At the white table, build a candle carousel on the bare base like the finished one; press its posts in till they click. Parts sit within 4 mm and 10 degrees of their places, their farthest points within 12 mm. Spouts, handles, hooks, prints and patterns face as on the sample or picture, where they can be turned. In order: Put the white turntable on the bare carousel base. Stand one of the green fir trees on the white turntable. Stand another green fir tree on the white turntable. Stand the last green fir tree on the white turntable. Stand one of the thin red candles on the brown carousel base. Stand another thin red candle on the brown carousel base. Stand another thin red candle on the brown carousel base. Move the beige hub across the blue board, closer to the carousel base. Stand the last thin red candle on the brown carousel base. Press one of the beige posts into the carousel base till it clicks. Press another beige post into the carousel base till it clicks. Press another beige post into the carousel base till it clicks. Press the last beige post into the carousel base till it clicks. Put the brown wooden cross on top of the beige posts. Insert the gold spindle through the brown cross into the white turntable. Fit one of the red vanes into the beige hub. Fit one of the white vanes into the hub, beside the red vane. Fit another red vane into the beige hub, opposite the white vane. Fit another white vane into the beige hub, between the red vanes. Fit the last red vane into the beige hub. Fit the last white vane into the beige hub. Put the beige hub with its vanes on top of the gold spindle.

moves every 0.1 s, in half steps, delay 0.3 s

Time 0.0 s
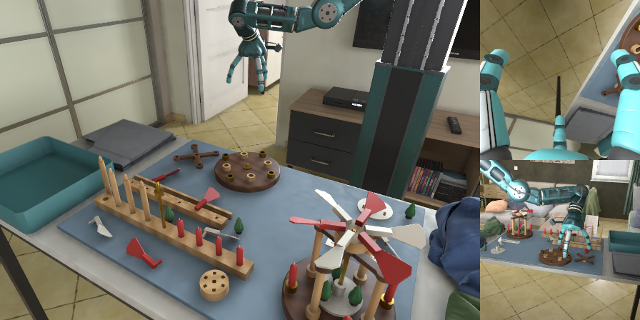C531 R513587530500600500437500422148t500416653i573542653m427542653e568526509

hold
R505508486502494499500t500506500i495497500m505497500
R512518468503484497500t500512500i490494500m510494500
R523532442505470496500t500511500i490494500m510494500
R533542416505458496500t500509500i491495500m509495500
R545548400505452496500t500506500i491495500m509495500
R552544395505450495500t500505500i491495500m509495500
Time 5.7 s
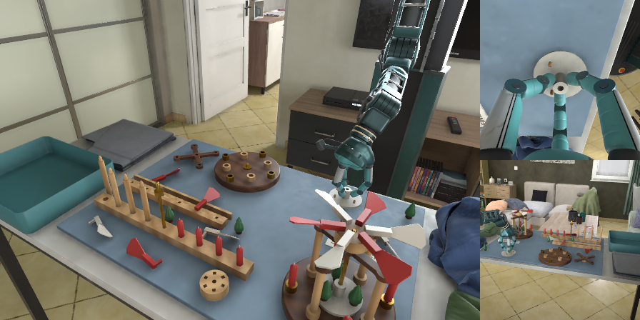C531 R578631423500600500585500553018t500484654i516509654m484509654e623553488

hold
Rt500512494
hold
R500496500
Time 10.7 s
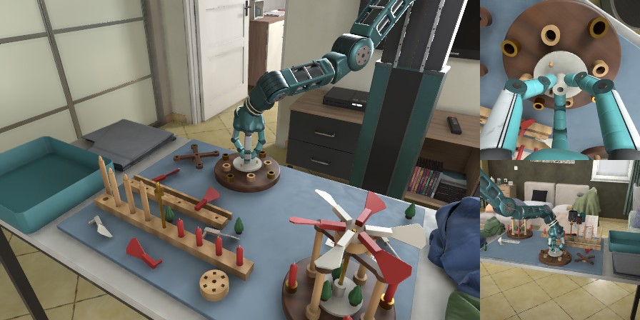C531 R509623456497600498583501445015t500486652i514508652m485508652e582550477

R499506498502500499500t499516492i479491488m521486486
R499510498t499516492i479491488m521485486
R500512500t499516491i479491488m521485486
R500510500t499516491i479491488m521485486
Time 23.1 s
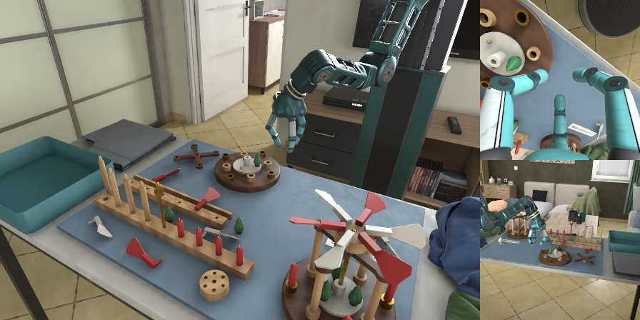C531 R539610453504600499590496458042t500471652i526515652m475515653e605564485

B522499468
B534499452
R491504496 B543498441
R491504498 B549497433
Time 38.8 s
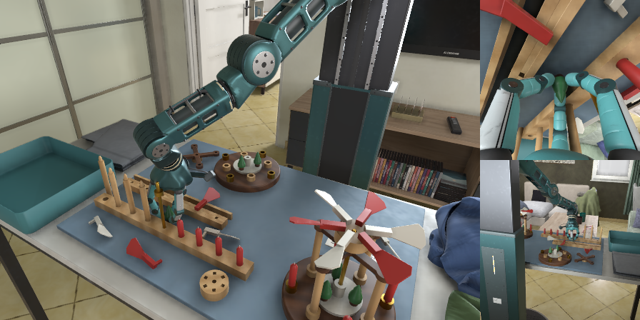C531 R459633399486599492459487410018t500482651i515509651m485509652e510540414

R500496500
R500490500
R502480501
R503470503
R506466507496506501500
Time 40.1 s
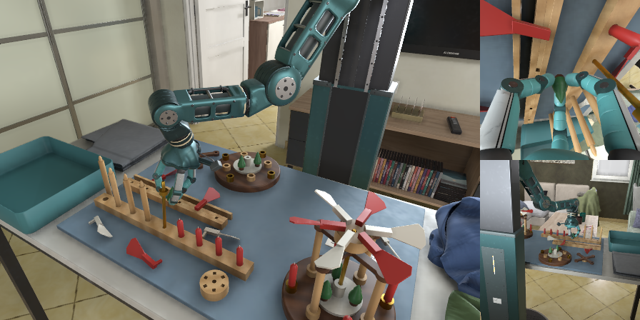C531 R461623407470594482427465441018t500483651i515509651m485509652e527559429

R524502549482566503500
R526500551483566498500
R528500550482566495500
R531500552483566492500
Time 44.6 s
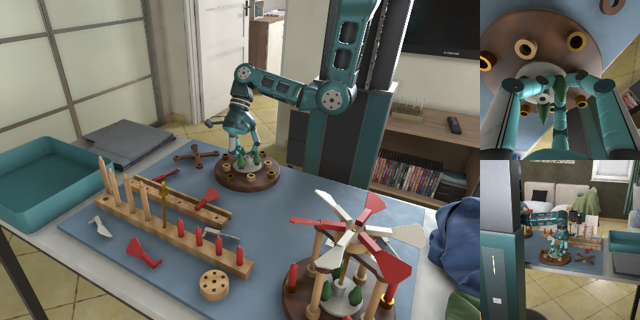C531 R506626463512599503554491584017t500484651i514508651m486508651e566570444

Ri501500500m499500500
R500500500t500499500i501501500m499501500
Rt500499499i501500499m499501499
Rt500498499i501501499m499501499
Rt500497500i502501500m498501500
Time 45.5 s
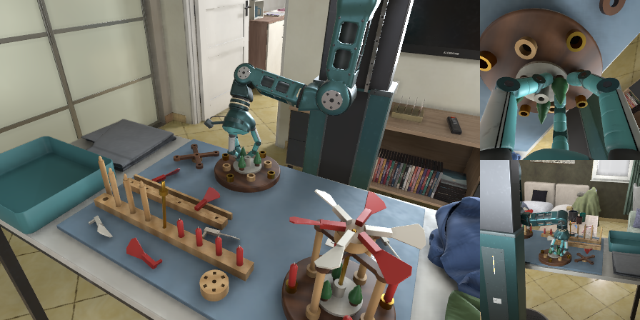C531 R506626463512599504554490584026t500479651i518511652m482510651e566570444

R493442489498492501500t500498501i502501501m498501501
R481454468497480503500t500498501m498501501
R469470440495466505500
R461484411493452506500
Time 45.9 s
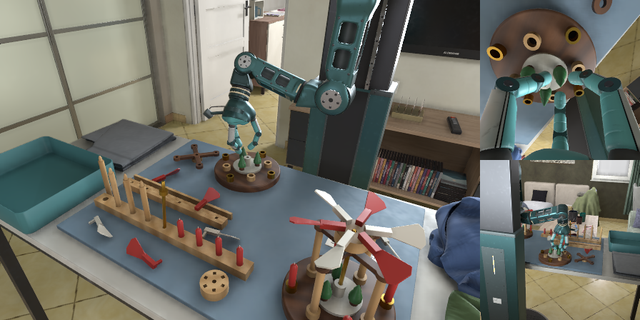C531 R505615462511599504552491585030t500477652i520512652m480512652e565570445

R460494391491442505500
R465500381490438503500
R467504378492438502500
R469504378492440502500
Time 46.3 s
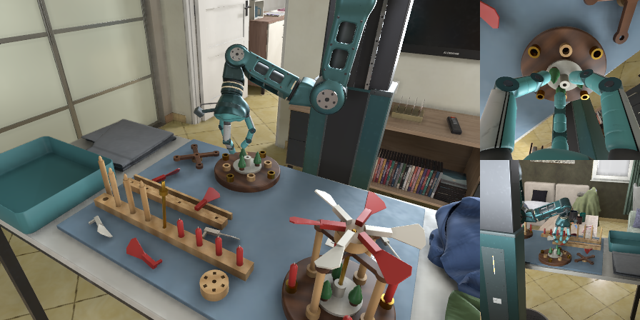C531 R498611445507600503522496597032t500475653i521512652m479512653e560569445

R470502375492444502500
R472502375492448502500
R472502375494450502500
R472500377494456502500
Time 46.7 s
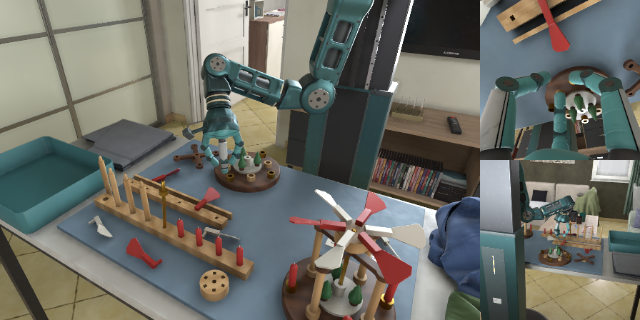C531 R491611419505600501479500598032t500475653i521512652m479512653e549568442

R472500377494460502500
R474504383495468504500
R477508392497474505500
R481514416500482506500
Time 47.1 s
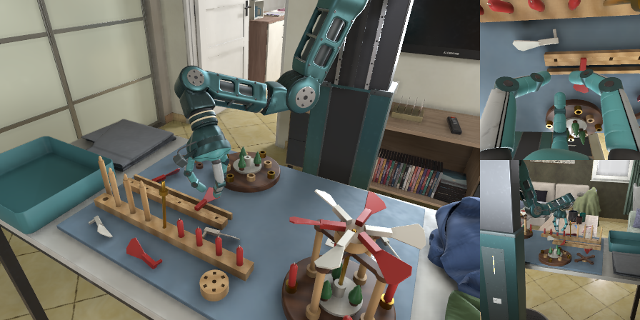C531 R486612393504600499448503585032t500475653i521512652m479512653e535563431

R487516444502490506500
R493510473501496504500
hold
hold
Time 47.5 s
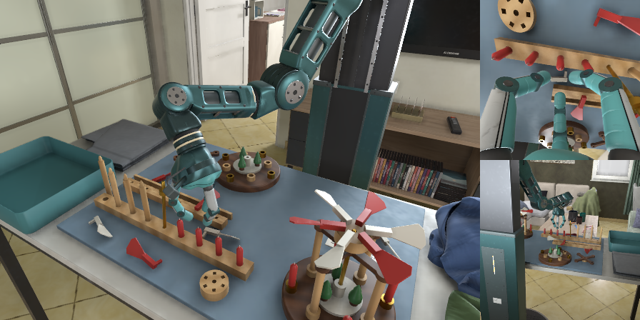C531 R482614374501600500436500577032t500475653i521512652m479512653e527556421

R501500502
R501504502t500503500i498499500m503498500
R500518500t500506500i496498500m505497500
R498532501
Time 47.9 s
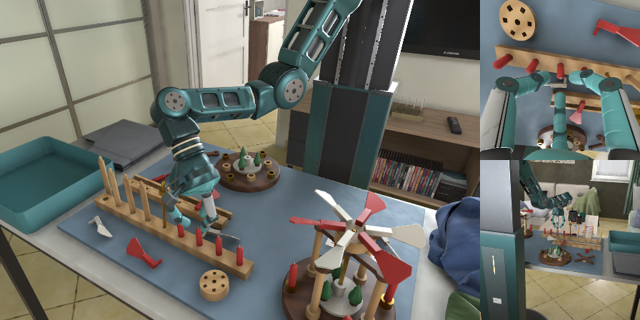C531 R481614373500600500436500577032t500475653i521512652m479512653e527556420

R498540501t500506500i496497500m505497500
R498542501t500506500i496497500m505497500
R500534500498500501500t500505500i496497500m505497500
R500522500t500506500i495497500m505497500
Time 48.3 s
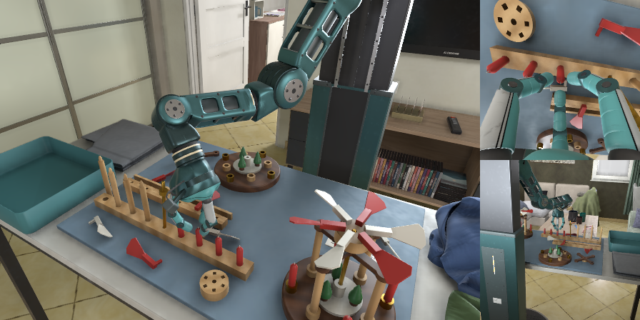C531 R481620373500600500436500577022t500482653i517510653m484509653e526556420

R500512500t500506500i495497500m505497500
Rt500502499i499499499m501499499
Rt500505497i492496496m508495495
Rt500511493i485492490m515491490
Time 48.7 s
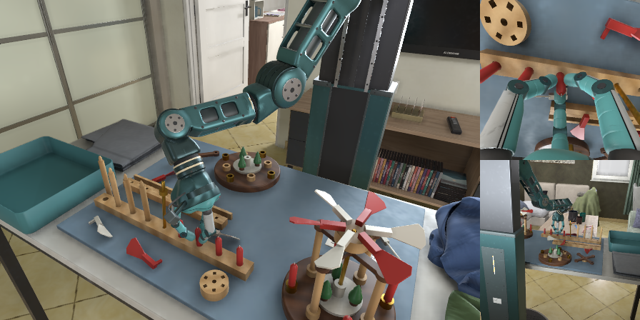C531 R481626373500600499436500577011t500488653i513508653m488507653e526555420

Rt500515492i481489488m520489487
Rt500514492
hold
hold
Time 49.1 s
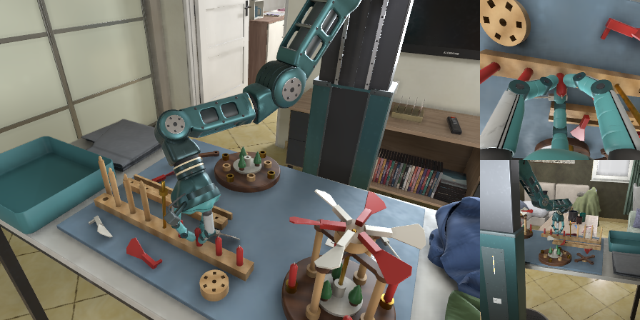C531 R481626373500600499436500577008t500489652i512507652m489506652e526555420

R500478500
R501458502
R502452508500502500500
R506458521499504498500
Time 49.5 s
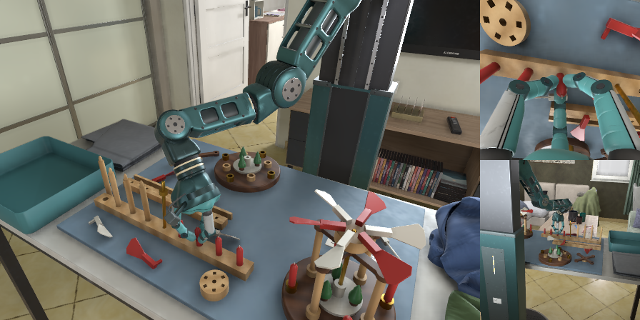C531 R481624373500600499436500577008t500489652i512507652m489506652e526555420

R511472549499510498500
R515486577501516498500
R524494601501522498500
R527496613499528498500
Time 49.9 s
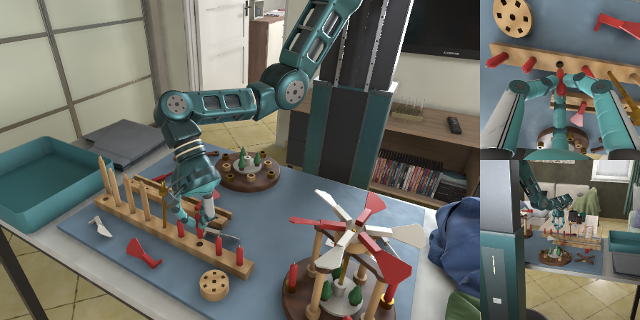C531 R482616378500600499439501579008t500489652i512507652m489506652e529558424

R528498619500534500500
R528498619502538499500
R530498618502542499500
R530498616502548501500
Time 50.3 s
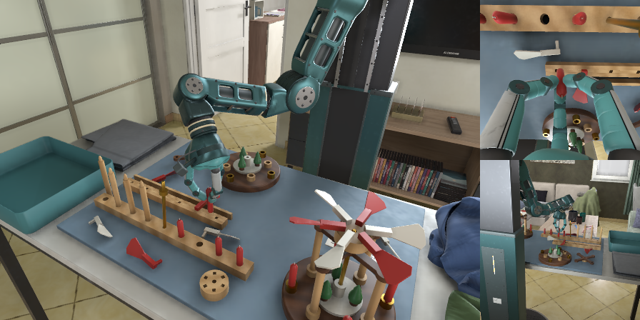C531 R487615401501600498456502590008t500489652i512507652m489506652e542565436

R530500610502550501500
R527504600504550499500
R521506575504542499500
R511508549502530499500
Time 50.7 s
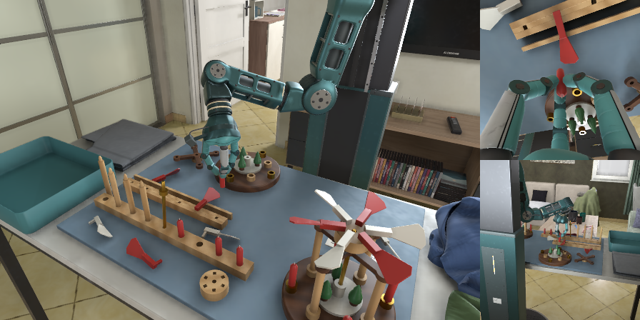C531 R493614426500600498488502599008t500489652i512507652m489506652e556569444

R504506524502516499500
hold
hold
R500500500
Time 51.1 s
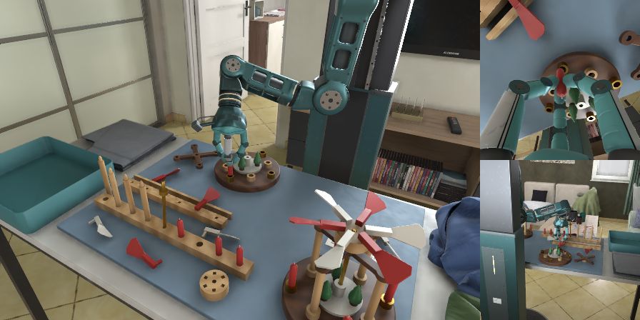C531 R497615437500600499511501599008t500489652i512507652m489506652e562570445

Rt500513493i481490488m519490488
R502504499503500503500
R502510499505500505500
R501510498i481491488m519490488
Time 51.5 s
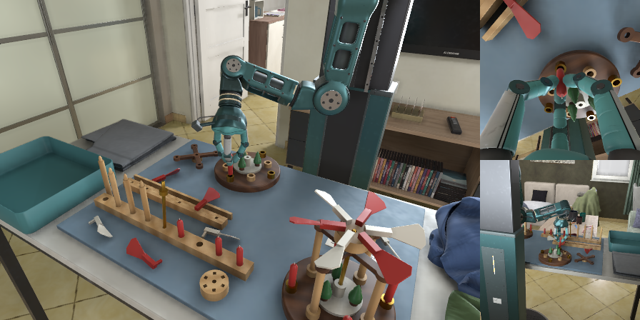C531 R496615438500600500511500599008t500489652i512507652m489506652e562570444

R499508498i481491488m519490488
R500508500i481491488m519490488
R500508500i481491489m519490488
R500504500501500502500i481491489m519490488
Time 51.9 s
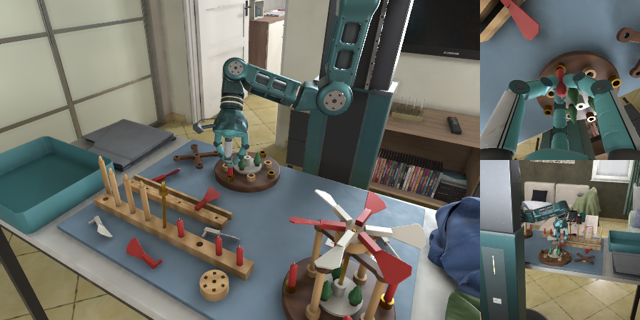C531 R497617437498600502511498599008t500489652i512507652m489506652e564570444

Ri481491489m519490488
Ri481491488m519490488
Ri481491488m519490488
R500502500t500516491i477489485m523488484
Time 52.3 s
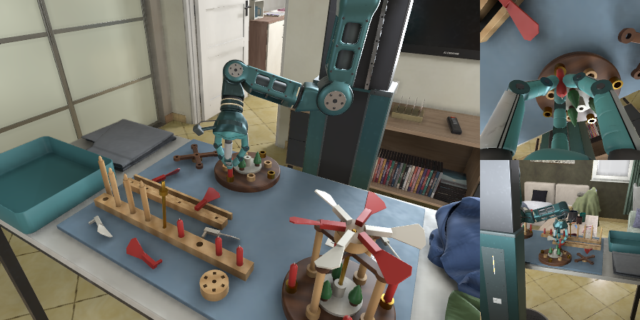C531 R497618437497600502511498599008t500489652i512507652m489506652e565570444

R501504502t500525483i467482472m534482471
R501510502499500502500t500529480i463480467m537480466
R500516500t500529479i463480466m537480465
R502520499501500502500t500528480i463480467m537480466
R500520500i463480467m537480466
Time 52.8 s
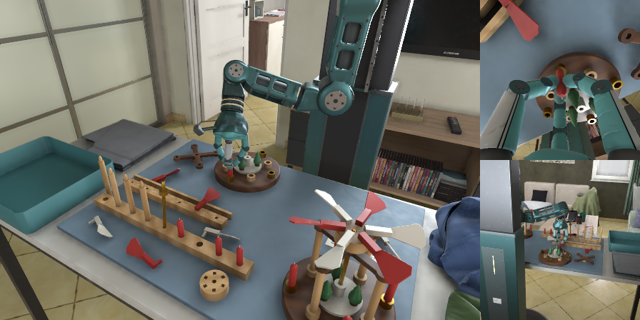C531 R497618438497600502511498599007t500490651i512507651m490506652e565570444

R500518500i463480466m537480465
R500514500i463480467m537480466
Ri463480467m537480467
Ri463480467m537481467
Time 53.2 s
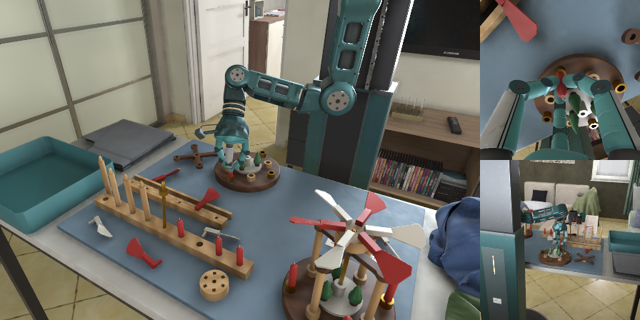C531 R497621437495600502511499599007t500490651i511507651m490506651e566570444

Ri463480467m537481467
Rt500522486i470484477m530484477
R501508502t500508496i489494494m511494494
R501502502t500499500i500500501m500500501
R501500502t500499500i501500500m499500500
Rt500499500i501501500m499501500
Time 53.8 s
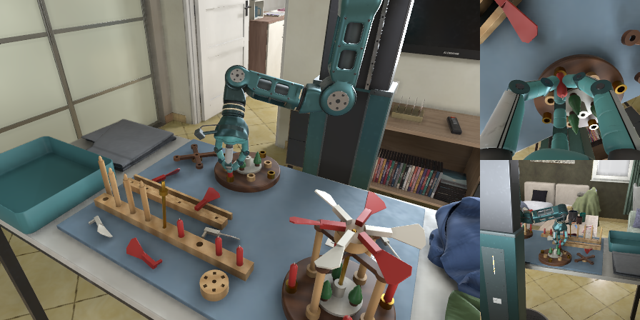C531 R496621437495600502511499599007t500490651i512507651m490506651e566570444

Rt500498499i501501499m499501499
R502498499t500494500i504503500m495503500
R502474499t500488500i509505500m490506500
R499448498500498500500t500490501m492505500
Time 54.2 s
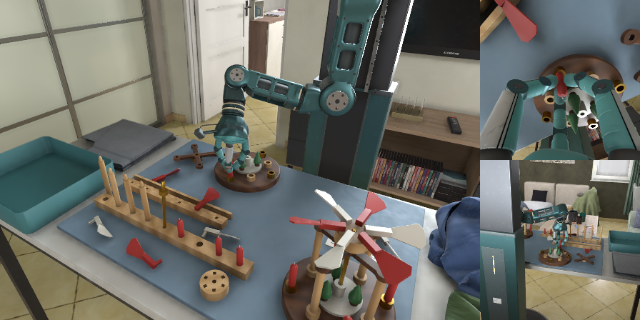C531 R496621438496600502511498599012t500487652i514508652m488507652e566570444

R498440492500494500500i504502501m495503501
R497446482500488500500t500498501
R490464457499472502500
R482486428499456504500
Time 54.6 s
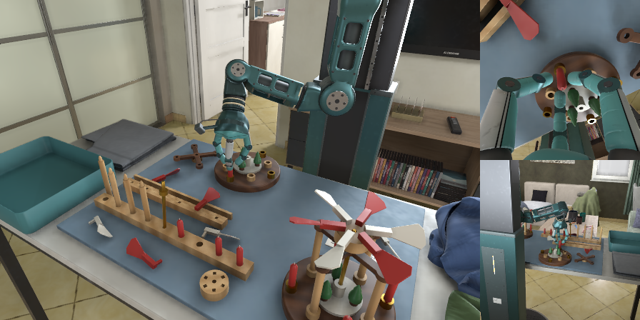C531 R497614437496600502510498599031t500476652i521512652m480512652e564570444

R467504401502442506500
R454512386502434506500
R450514377502432508500
R449512373505432509500
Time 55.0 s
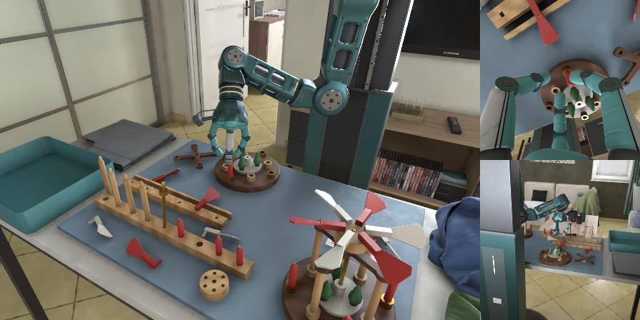C531 R494608426493600501486498599033t500475652i521512653m479512653e557569443

R447508376506434509500
R445504382506438507500
R446506407502450499500
R449508435501462489500
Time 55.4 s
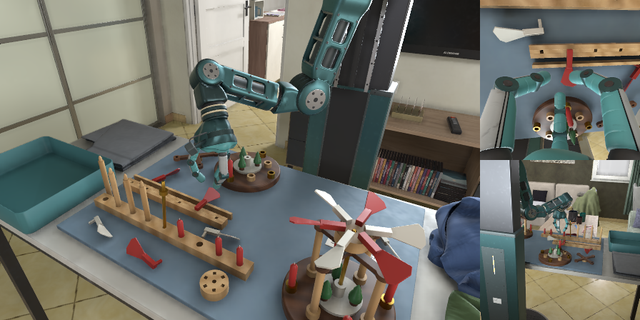C531 R483611400487599500441493580033t500475653i521512653m479512653e539564433

R459510464502474483500
R472512481502484483500
R485512492503492487500
R493508496502496491500
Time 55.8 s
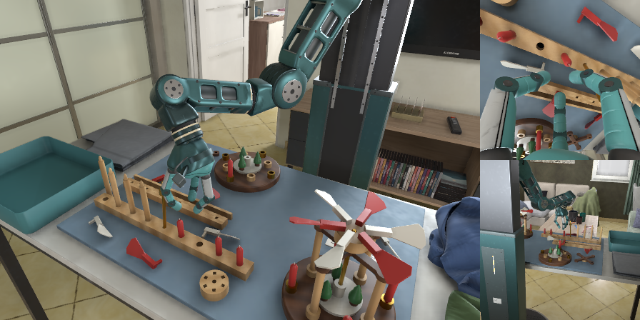C531 R473612382491600499417493555033t500475653i521512653m479512653e520552421

hold
hold
hold
R501518502t500503500i497498500m503498500
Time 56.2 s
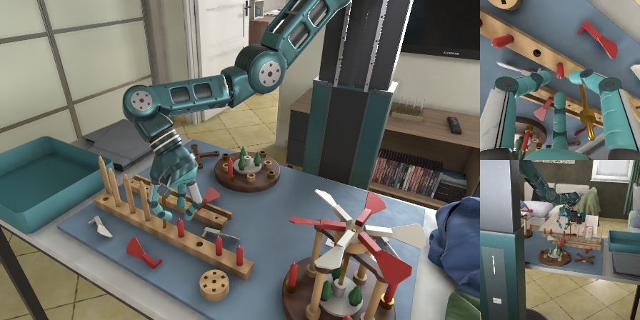C531 R470614380500600500413500550033t500475653i521512653m479512653e513545417

R500534500500502500500t500505500i495497500m505497500
R500538500t500505500i495497500
R500532500t500505500i495497500m505497500
R500522500t500505500i495497500m505497500
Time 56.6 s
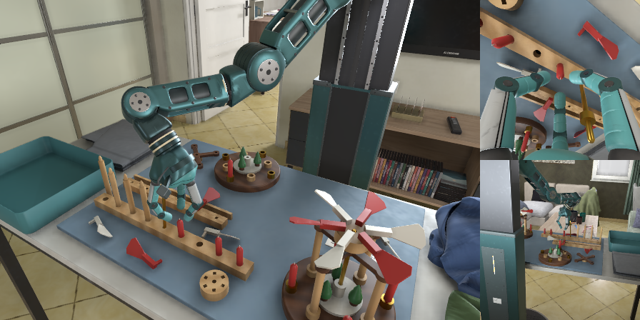C531 R470617380500600500414500550030t500477653i520512653m480512653e512544417

R500514500t500505500i495497500m505497500
Rt500505500i494497500m505497500
Rt500505500i494497499m505497499
R500500500t500501500i498499499m502499499
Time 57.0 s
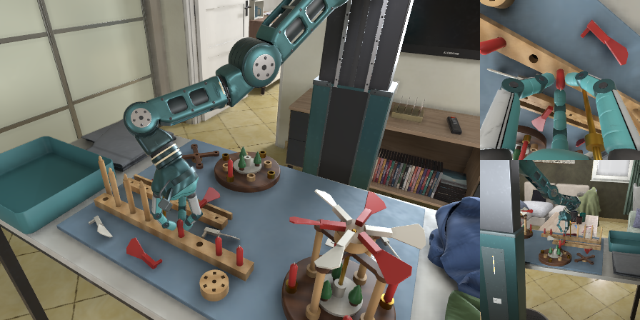C531 R470623380500600500414500551016t500483653i514508653m486508653e510542416

Rt500506496i491495494m509495494
Rt500512493i484491490m516491490
Rt500515491i480489486m520489487
Ri481489488
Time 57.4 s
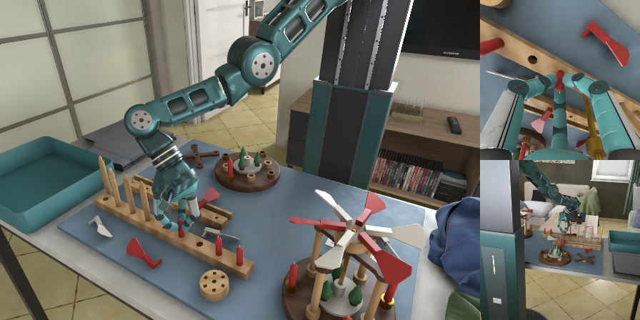C531 R470623380500600500414500551011t500486653i512507654m488507653e510541416

Rt500514493
R500498500
R500486500
R500474500
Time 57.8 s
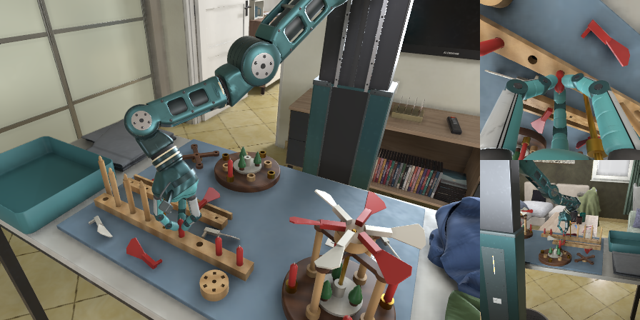C531 R470623380500600500414500551008t500487652i510506652m489506652e510541416

R500460500500502500500
R502454501498504501500
R509460502491508505500
R518470505483514507500
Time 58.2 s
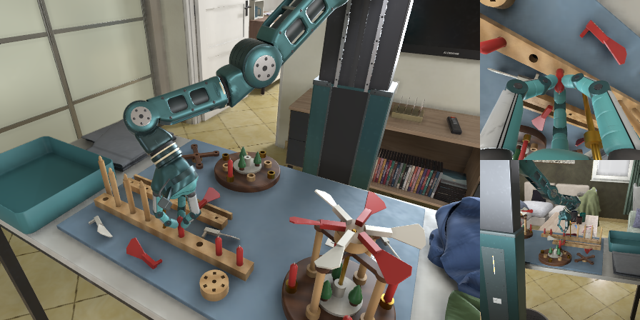C531 R470620380500600500414500551008t500487652i510506652m489506652e512544417

R529472515480520510500
R537472529480526512500
R541472553489534513500
R541474574498542515500
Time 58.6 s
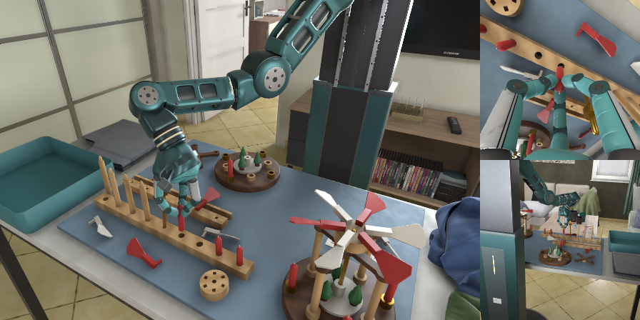C531 R472612381496600492418501557008t500487652i510506652m489506652e522554424

R535480598505552509500
R528488619509560502500
R525492628508564492500
R523492629505568486500
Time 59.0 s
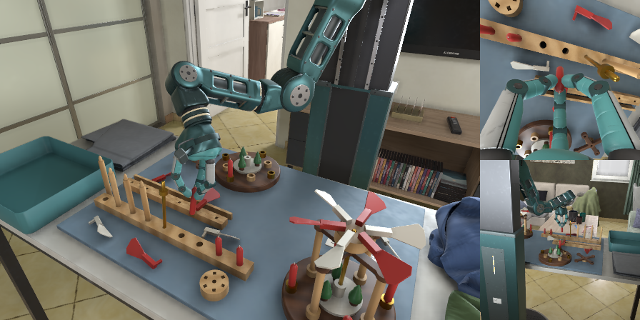C531 R480606393483598488436498577008t500487652i510506652m489506652e541565435

R522494625501568489500
R525496620502570493500
R527498613506570498500
R527498607509570502500
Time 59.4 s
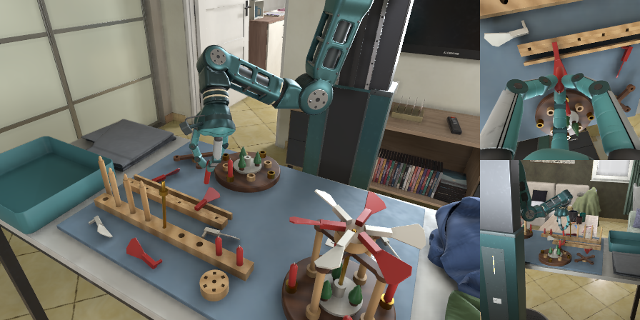C531 R485604420486599500478497598008t500487652i510506652m489506652e553569443

R529500600509568504500
R532500595510568506500
R537502591510570508500
R545506587508570506500
